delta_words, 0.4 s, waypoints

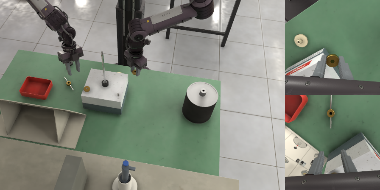R -299 1111 972, 6 96 -27, 75 14 64, 38. L 6 1116 981, 0 100 0, 71 0 -70, 27. Base. Camera 2025, 3 80 60, 100 -4 0

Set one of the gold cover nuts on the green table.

R right 25 up 16 near 31 tipaway 7 cw 24 tipright 4 L right 13 down 48 away 51 cw 25 tipleft 1 close 11 B500500500
